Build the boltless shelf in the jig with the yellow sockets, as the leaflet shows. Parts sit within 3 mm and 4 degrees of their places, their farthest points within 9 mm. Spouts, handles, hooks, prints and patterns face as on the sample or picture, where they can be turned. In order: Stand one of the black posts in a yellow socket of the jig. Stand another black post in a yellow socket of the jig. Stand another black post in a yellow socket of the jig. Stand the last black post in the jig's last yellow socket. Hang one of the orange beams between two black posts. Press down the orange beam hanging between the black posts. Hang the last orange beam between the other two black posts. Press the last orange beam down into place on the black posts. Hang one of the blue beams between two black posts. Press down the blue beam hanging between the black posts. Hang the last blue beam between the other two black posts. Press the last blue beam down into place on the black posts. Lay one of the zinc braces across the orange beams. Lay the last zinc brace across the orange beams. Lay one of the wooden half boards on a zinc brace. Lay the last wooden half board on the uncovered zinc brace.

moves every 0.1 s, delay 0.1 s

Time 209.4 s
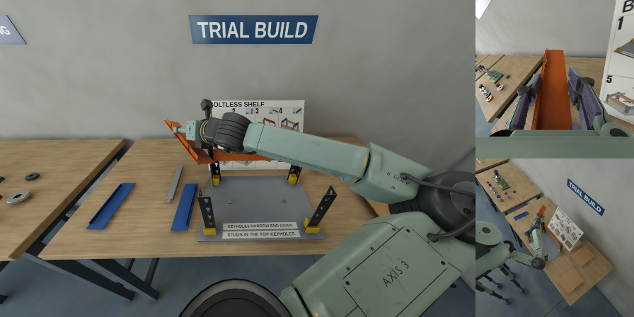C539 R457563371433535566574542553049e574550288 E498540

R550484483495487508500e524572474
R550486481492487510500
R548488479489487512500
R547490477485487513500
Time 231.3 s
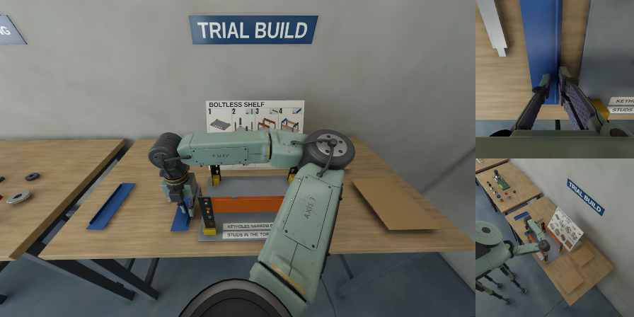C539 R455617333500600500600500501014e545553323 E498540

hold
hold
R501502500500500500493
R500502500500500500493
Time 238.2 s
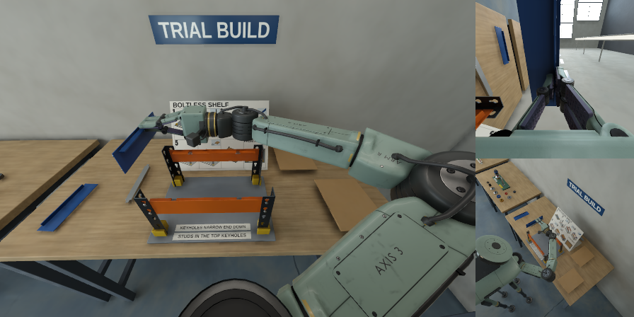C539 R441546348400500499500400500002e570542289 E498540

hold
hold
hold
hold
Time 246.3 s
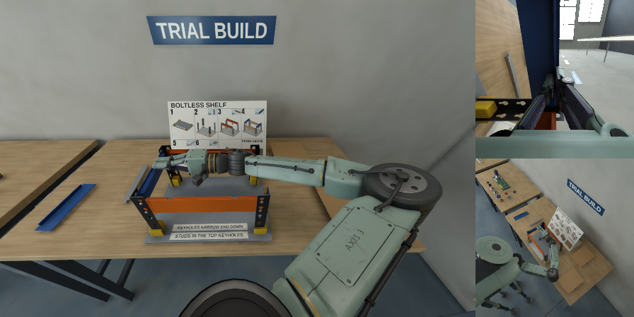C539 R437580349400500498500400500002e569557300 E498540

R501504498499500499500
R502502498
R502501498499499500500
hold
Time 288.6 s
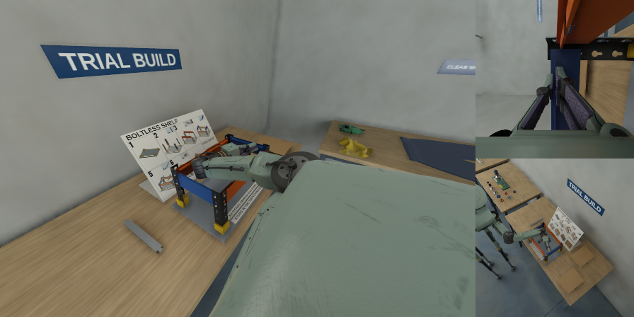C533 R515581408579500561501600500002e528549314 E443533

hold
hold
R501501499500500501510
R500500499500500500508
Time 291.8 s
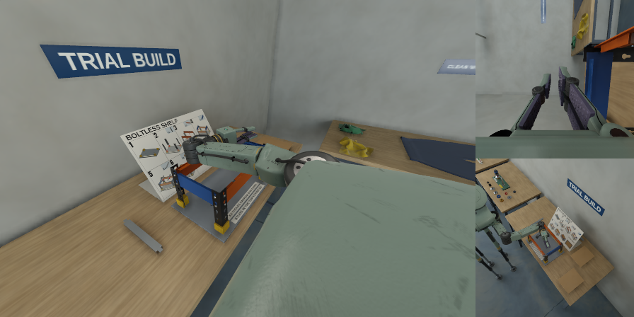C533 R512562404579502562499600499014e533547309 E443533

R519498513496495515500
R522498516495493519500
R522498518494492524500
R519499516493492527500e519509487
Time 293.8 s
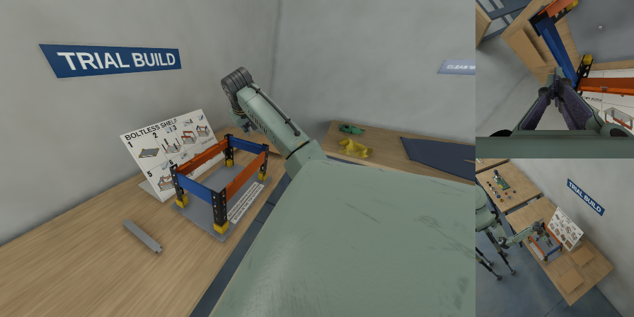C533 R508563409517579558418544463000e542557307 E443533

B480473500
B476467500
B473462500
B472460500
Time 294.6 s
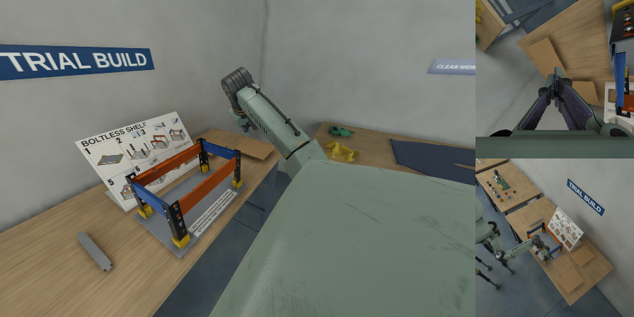C533 R508563409516580558418544463000e541557307 E443533

B481474500
B487481500
B492489500
hold
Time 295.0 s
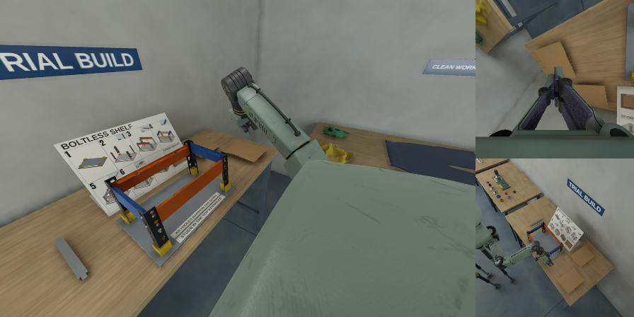C533 R508563409516580558418544463000e540557306 E443533

hold
hold
hold
hold
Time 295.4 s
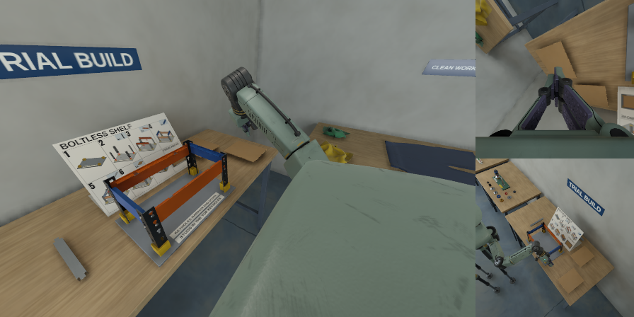C533 R508563409516580558418544463000e541557307 E443533

hold
hold
R493502496499500502500
R485503491497499506500
R473504485494498510500
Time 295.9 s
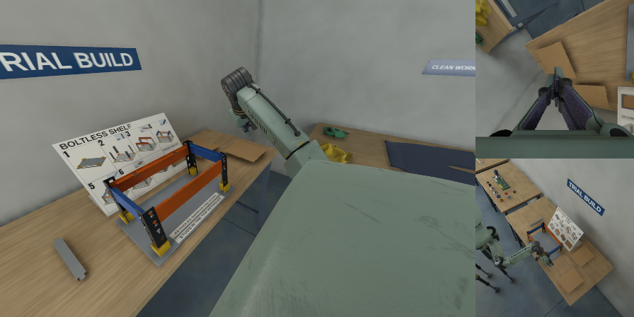C533 R506563408515580558417542463000e541558307 E443533

R463504481492498514500
R454503480489499517500e488504511
R452500481488499518500e486501511
R457500484489500516500e486502511
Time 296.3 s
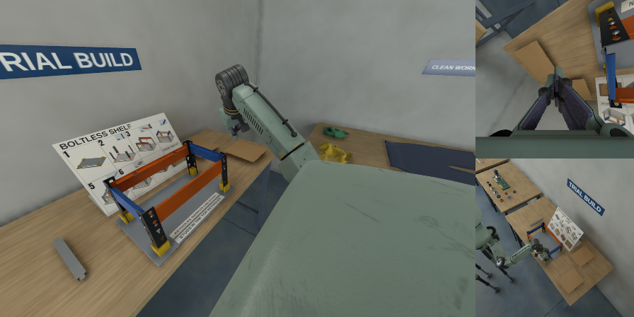C533 R491565401496588548412519457000e537559311 E443533

R467503488492500512500e490507509
R479509493495500508500
R489513496497500505500
R496513499
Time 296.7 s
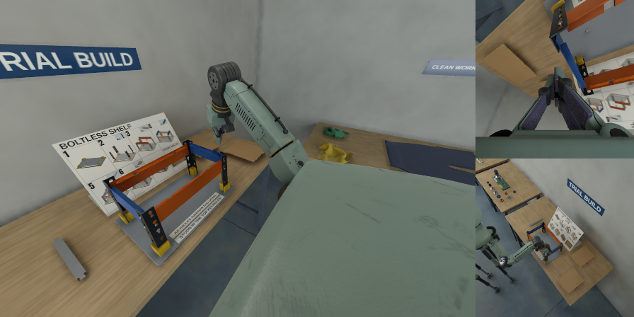C533 R479566397483590539410502456000e534561313 E443533

R499509500
R500505500
hold
hold
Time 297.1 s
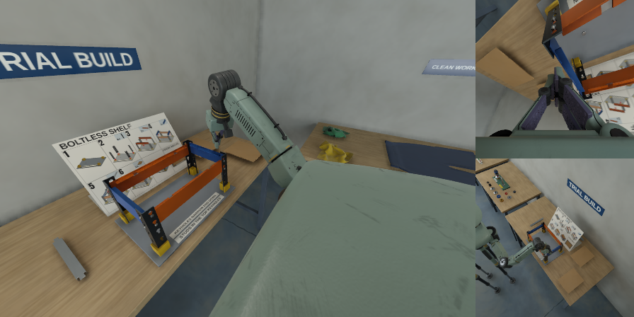C533 R478570396481591538410500456000e535565314 E443533

R500504500
R500509500499499500500
R500514500
R500515500
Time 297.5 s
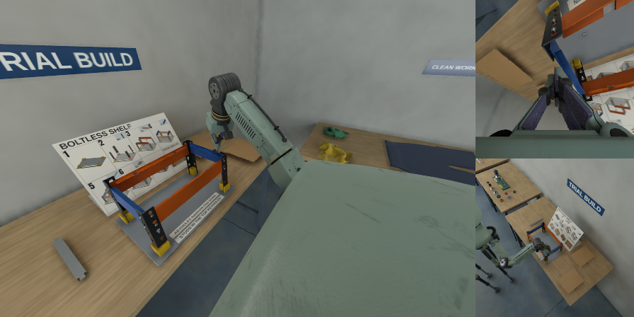C533 R478572396481591537410500456000e535566314 E443533

R500516500
R500520500
R500524500499500499500
R500528501e505512498
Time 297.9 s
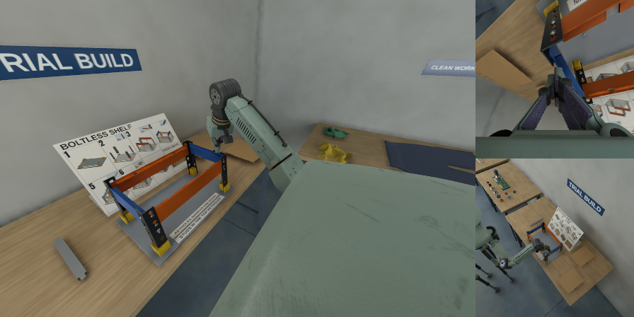C533 R477575396480590539410500456000e536569314 E443533

R501529502
hold
R501528502
hold
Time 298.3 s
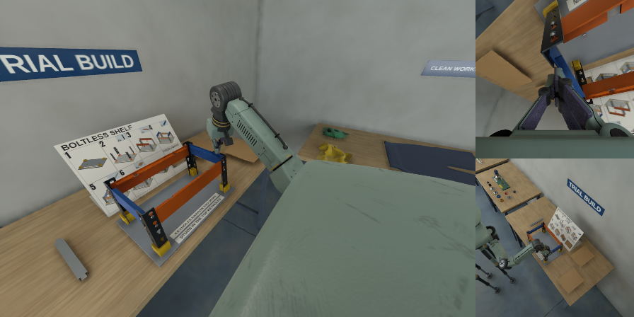C533 R477576397480590539410499456000e537570314 E443533

hold
hold
R501528502
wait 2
R501522502
R501516502
R501506502
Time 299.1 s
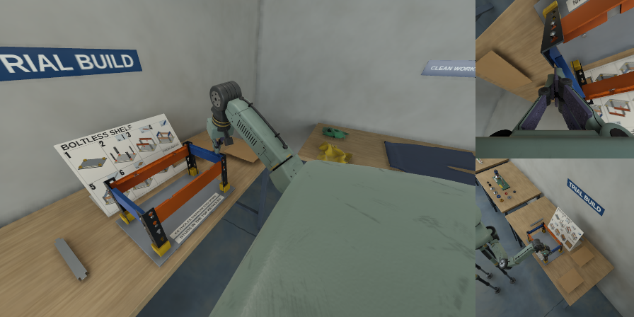C533 R477576396480590538410499456000e537570314 E443533

R501496502
R500491502
R499489500
R500491499
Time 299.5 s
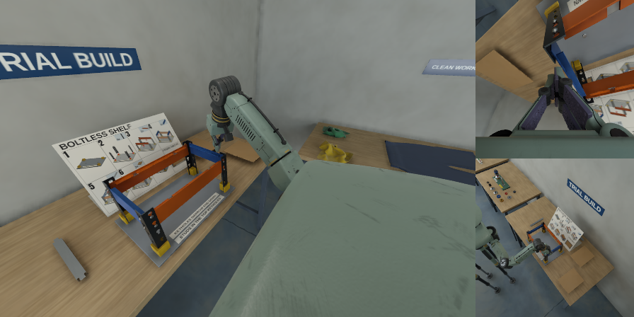C533 R478573396481591537410500456000e535568314 E443533

hold
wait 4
R499501500
hold
hold
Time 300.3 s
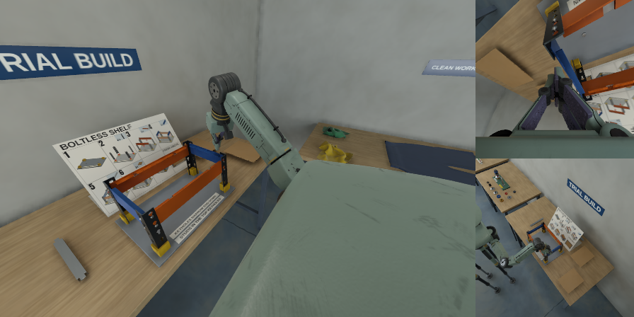C533 R478572396481591537410500456000e535567314 E443533

R500501501
Re501497498
R500501500
R500502499
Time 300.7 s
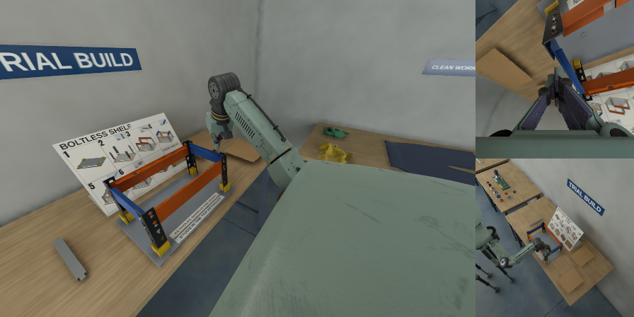C533 R477571396482591537410500456000e535565314 E443533

R500506499
R500511500500501500500
R500515500
R500517500
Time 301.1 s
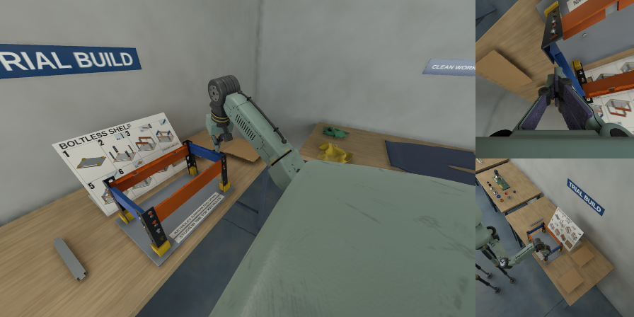C533 R477574396481591538410500456000e536567314 E443533

R500522500
R500527501
R501532501
R501535502
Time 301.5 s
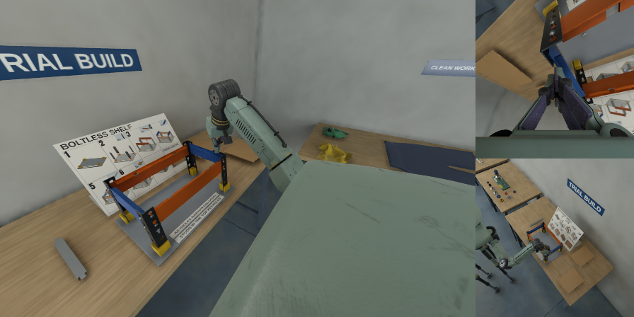C533 R477575397480590540410500456000e537570314 E443533

R501535502
R499503503500500500510
R499502503500500500505
hold
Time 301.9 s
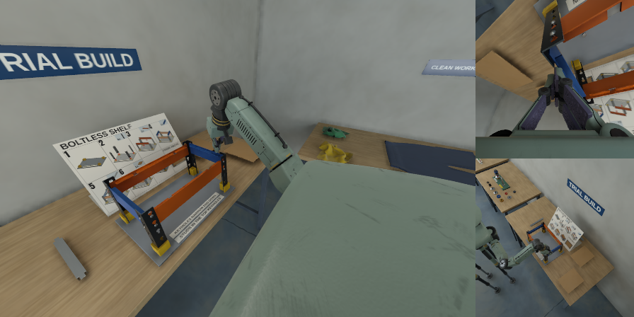C533 R477573396480589540410499457002e536569313 E443533

hold
hold
R499502500
R499501500
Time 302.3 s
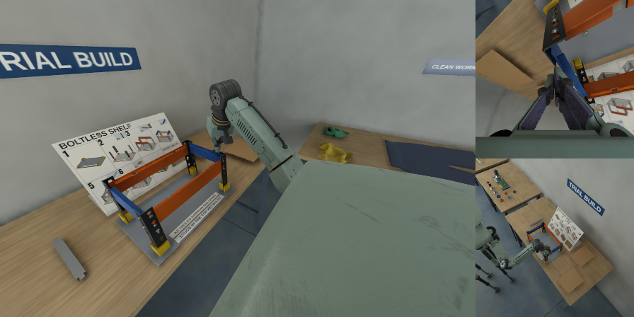C533 R477575397480589540410499457000e537570313 E443533

R499501500
R499499500499500499500
R499496499498500499500
R499493498498499499500
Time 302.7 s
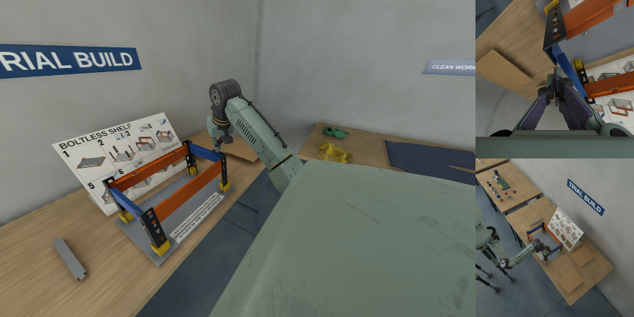C533 R478574397481590540410500457000e536570314 E443533

R499492498498499499500e497489501
R499494498
hold
R500501500
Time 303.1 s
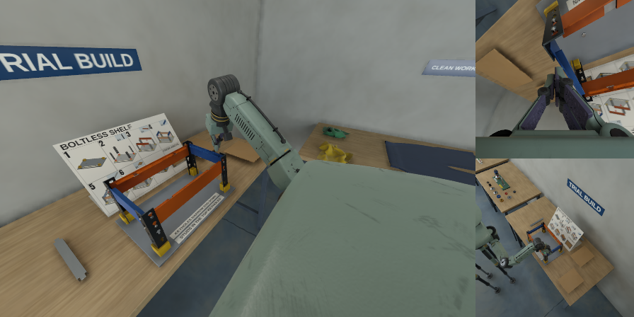C533 R477573396482591537410500456000e535567314 E443533

hold
hold
R500496500
R499490500
R494481502502501500500
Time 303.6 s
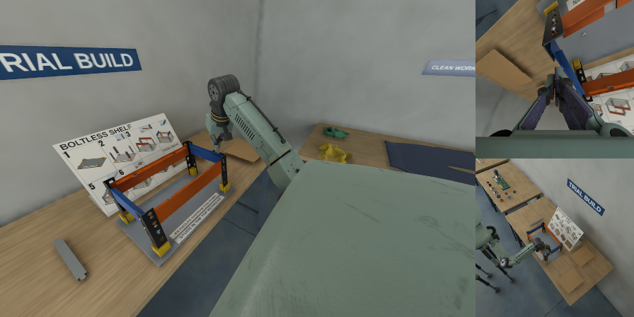C533 R477572396482591537410500456000e534566314 E443533

R489474505505501501500
R478471510510501504500
R469474516514501506500e491495504
R461484522517501508500e493506505
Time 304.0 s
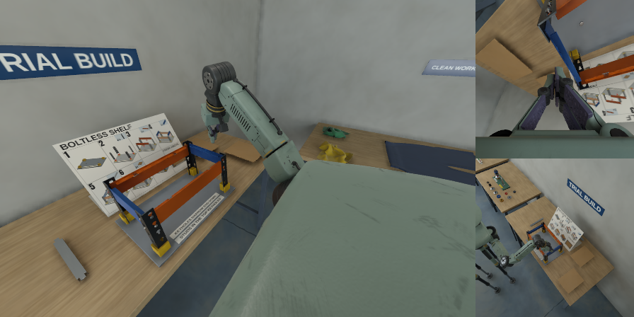C533 R473563398480588544410501457000e531562316 E443533

R460495525519500509500e497518505
R465510522518499509500e502528504
R475521517514498508500
R485525511508498505500
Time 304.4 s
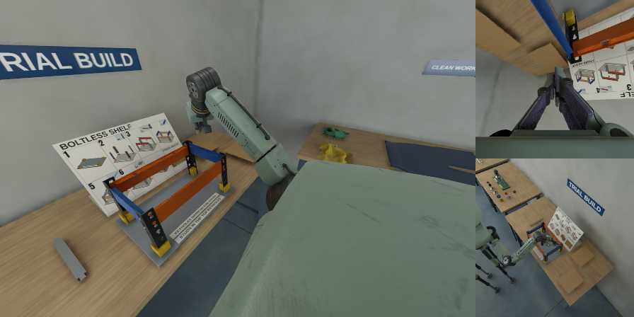C533 R456561408470570565410501457000e530570318 E443533

R493525505504499503500
R498520502
R501514500
R500507500
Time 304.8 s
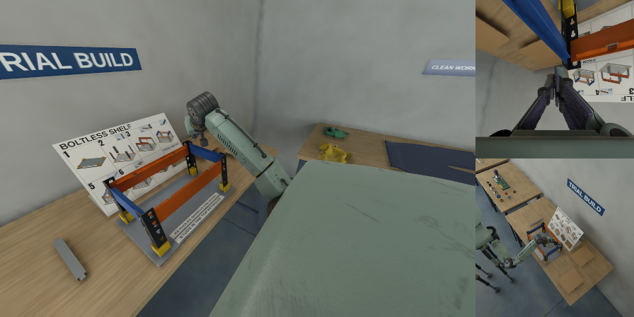C533 R453569411467565568410500456000e531578318 E443533

hold
hold
hold
hold
R499504501
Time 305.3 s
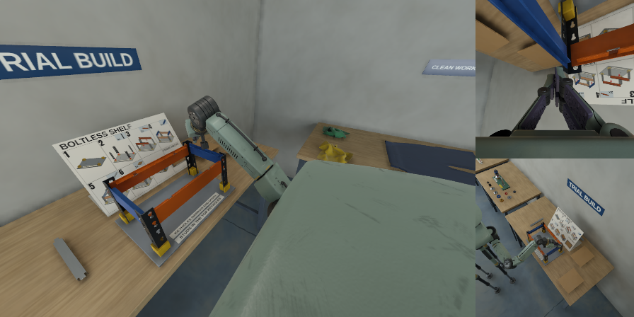C533 R453571411467565568410500456000e531579318 E443533

R499508501501500500500
R499513501
R500514500e503507498
R500515500e503506498
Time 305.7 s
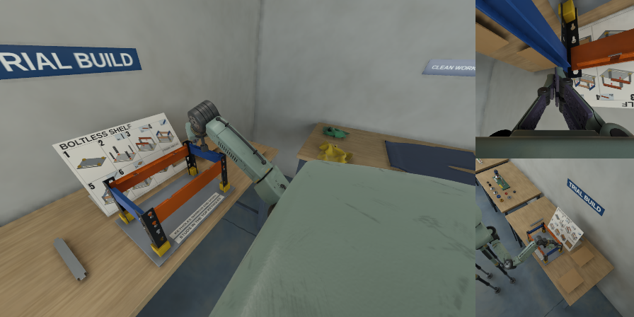C533 R453574411466564569410500456000e532582318 E443533

R500518501e503506498
R501517501e501508499
R501517501e500504500
Re500503500
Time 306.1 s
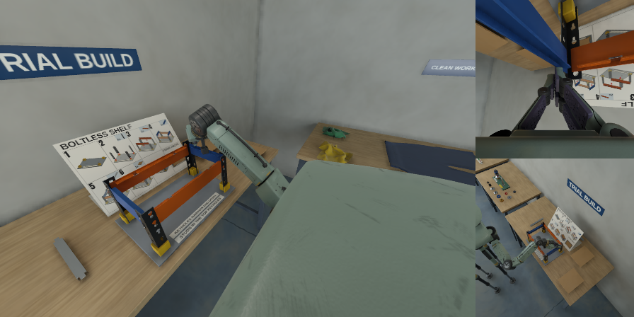C533 R453575411466562571410500456000e533582317 E443533

hold
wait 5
R500513501
R500509501
R500502501
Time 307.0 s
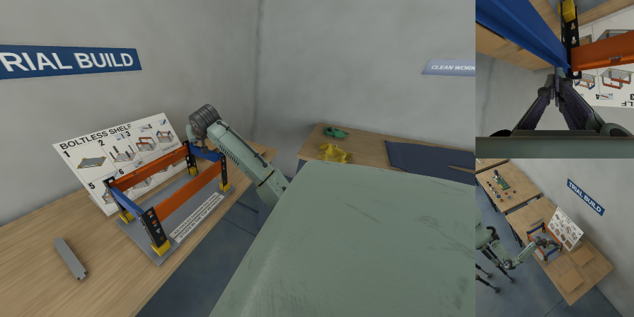C533 R453574411465562570410500456000e532582317 E443533

R501495501
R501491501
R501489500
hold
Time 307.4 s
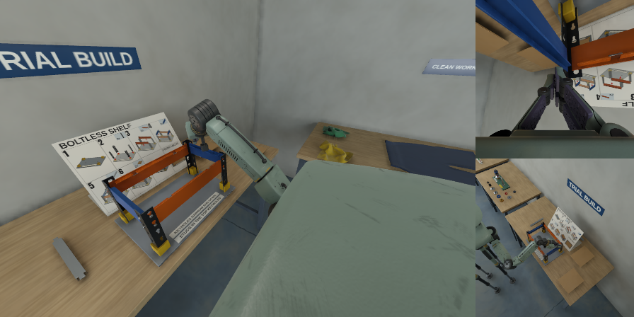C533 R453571411466564569410500456000e531579318 E443533

hold
hold
hold
R500495500
R502490499499500499500
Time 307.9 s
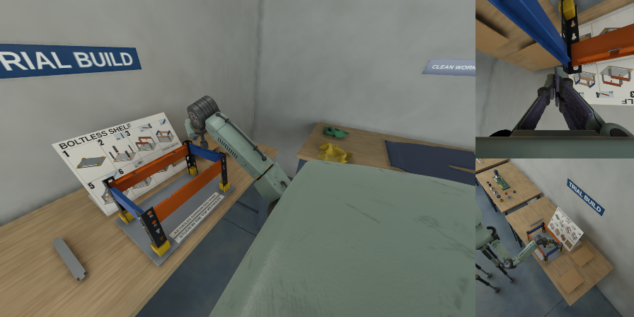C533 R453570411467564569410500456000e531578318 E443533

R506485495498500498500
R513484491496499497500e502483498
R523487484492499495500e507480494
R532493479487500493500e510478491
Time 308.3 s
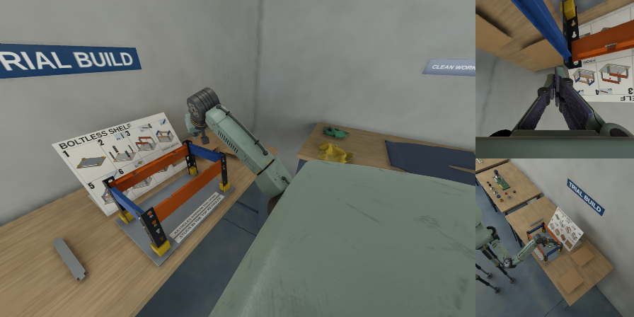C533 R456564408468568566411501455000e532572317 E443533

R539499476483500491500e508479492
R540502477481500491500e505480493
R535506481482501492500e501484496
R526509487485501494500e499489498
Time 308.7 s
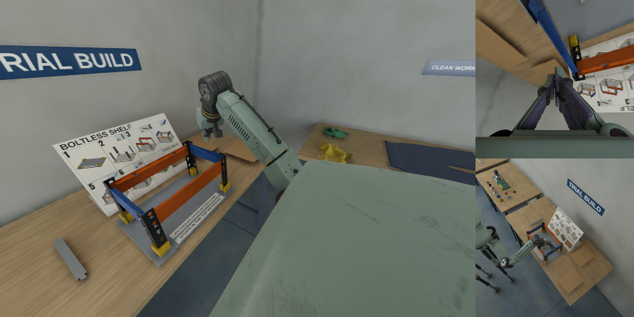C533 R472564399477585548411501455000e535564314 E443533

R515512492491501496500
R508514496495501498500
R503513499
R501510500499500499500
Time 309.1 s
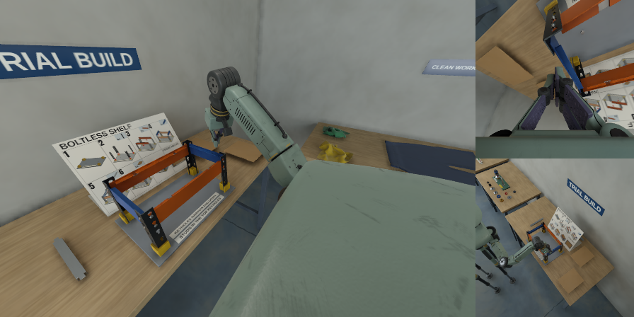C533 R477568396481590538410500456000e535564314 E443533

hold
hold
hold
hold
R499505501
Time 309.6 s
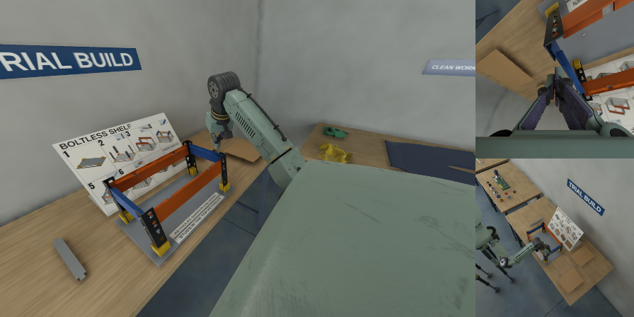C533 R478571396482591538410500456000e535565314 E443533

R499509501500500501500
R499514501
R499516501
R499519501
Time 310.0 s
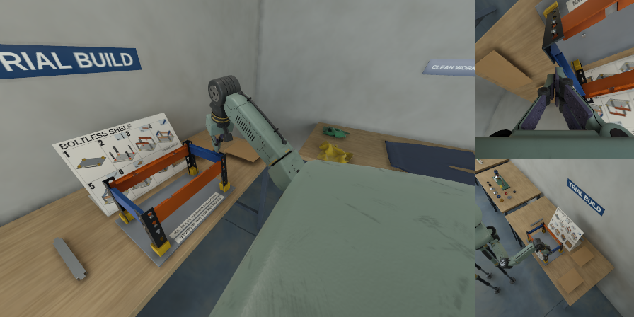C533 R477574396481591538410499456000e536568314 E443533

R500524502e506511497
R500529502
R500534502
R500535502
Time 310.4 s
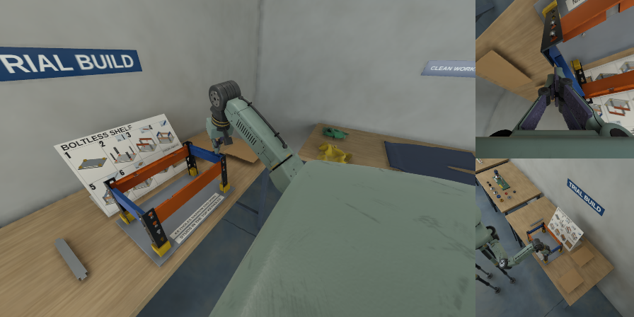C533 R477575396480590539410499456000e537570314 E443533

R500534503
R499503503500500500500
hold
hold
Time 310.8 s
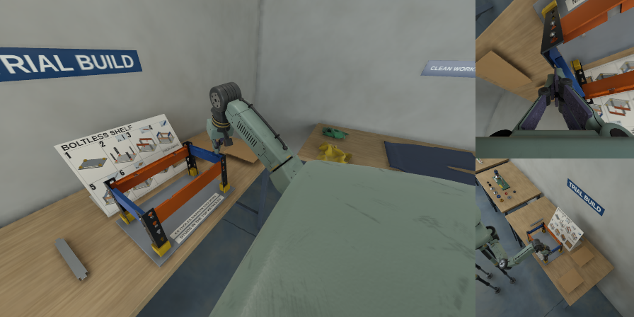C533 R477575396479590539410498457000e537570314 E443533

hold
hold
R498502500
hold
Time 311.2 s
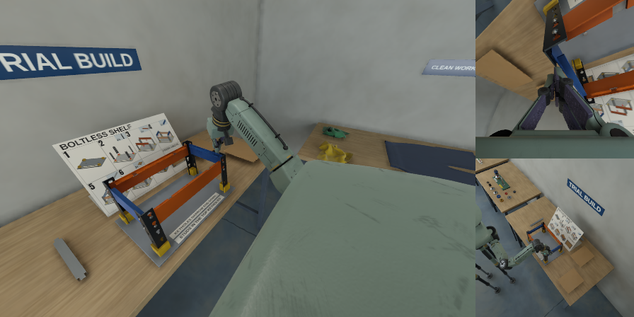C533 R477576397480589540410499457000e537571313 E443533

R499501500
R499500500499500500500
R498497499499500499500
R497494498498499499500
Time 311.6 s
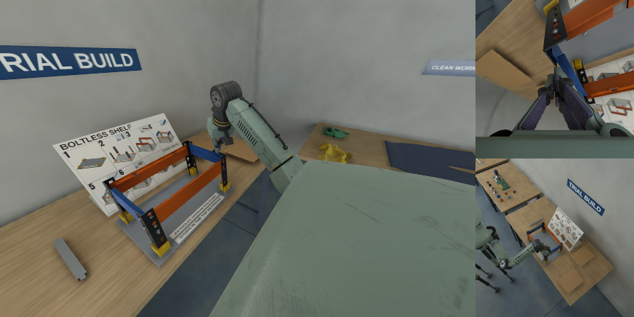C533 R478576397480590540410499457000e537570313 E443533

R497492497498499499500
R498492497498500499500
hold
hold
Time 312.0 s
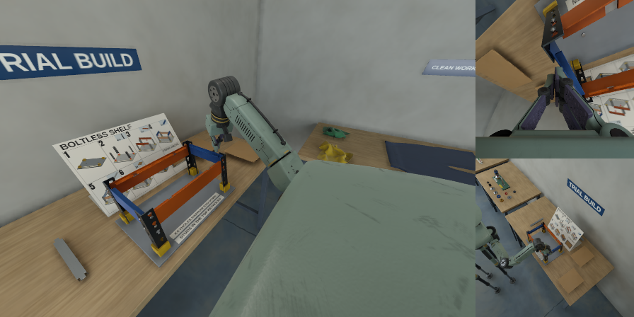C533 R477573396481591537410500456000e535567314 E443533

hold
hold
R499495501e500493499
R498488501501500500500
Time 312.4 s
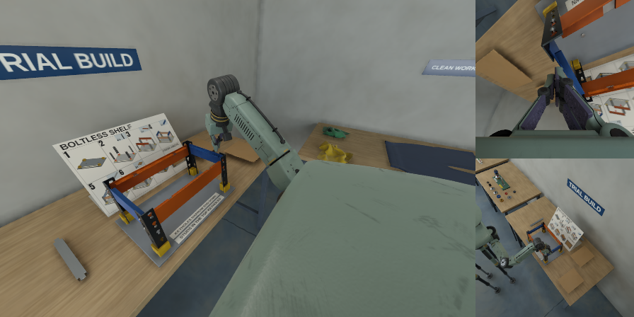C533 R477573396481591537410499456000e535566314 E443533

R492480502503500501500
R484476504505500502500
R472476509509500504500
R462480514513500506500
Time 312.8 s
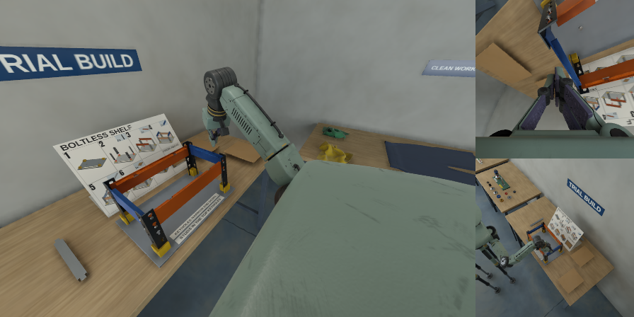C533 R472565397480589542410500456000e531563316 E443533

R458489520517500508500e493509506
R462499524519500510500e499519504
R473511523517500509500
R483519519514500507500
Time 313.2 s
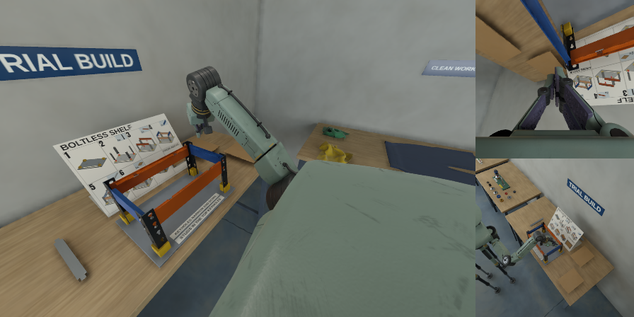C533 R458561405472576559410500456000e529566318 E443533

R492523512509500505500
R497522506
R499516502502500501500
R499511501
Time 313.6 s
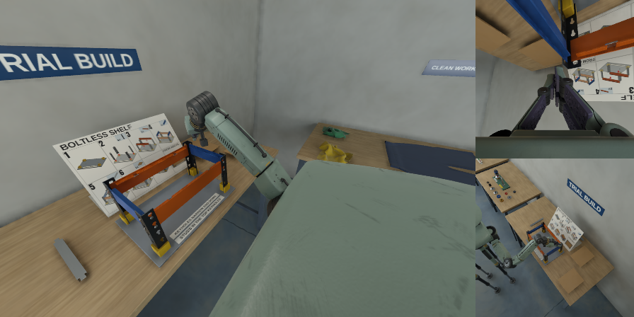C533 R453570410467565568410500457000e531578318 E443533

R500506500
hold
hold
hold
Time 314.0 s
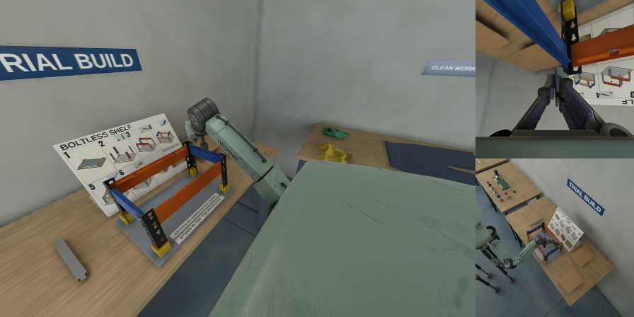C533 R453572411467565569410500457000e531579318 E443533

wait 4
R500499500
hold
hold
hold
R500505501
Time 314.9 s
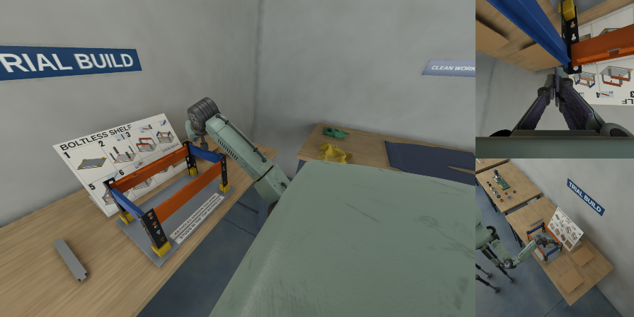C533 R453572411467565569410500457000e531579318 E443533

R499509501500499500500e503504498
R499513501e503505498
R500514501
R500516501
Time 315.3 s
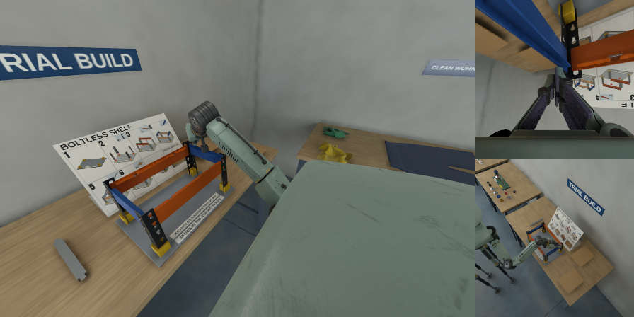C533 R453575411466564569410500456000e532581317 E443533

R500519501
R500519501
R500519501
hold
